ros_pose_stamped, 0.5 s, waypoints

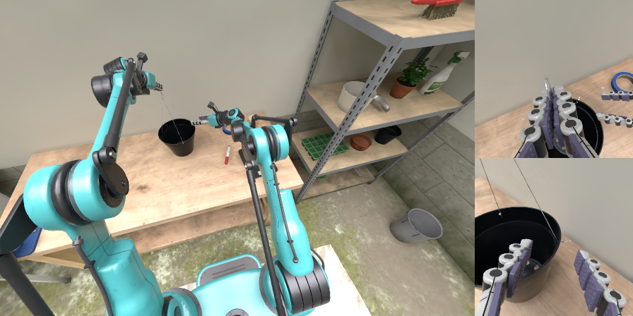R 855 -17 194, 59 69 -43, 67 -71 -22, 56. L 849 119 420, 70 -23 -68, -26 -96 5, 1. Camera 57 -20 886, 57 -16 -80, -27 -96 0
right_pose: {position: {x: 0.8552, y: -0.0170, z: 0.1943}, orientation: {x: -0.805, y: -0.255, z: -0.454, w: 0.283}}
right_gripper: {position: 0.0563}
left_pose: {position: {x: 0.8487, y: 0.1186, z: 0.4202}, orientation: {x: 0.909, y: -0.110, z: 0.395, w: 0.076}}
left_gripper: {position: 0.0007}

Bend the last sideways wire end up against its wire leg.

right_pose: {position: {x: 0.8723, y: -0.0097, z: 0.1796}, orientation: {x: -0.821, y: -0.211, z: -0.458, w: 0.267}}
left_pose: {position: {x: 0.8487, y: 0.1186, z: 0.4203}, orientation: {x: 0.909, y: -0.110, z: 0.396, w: 0.076}}
left_gripper: {position: 0.0004}
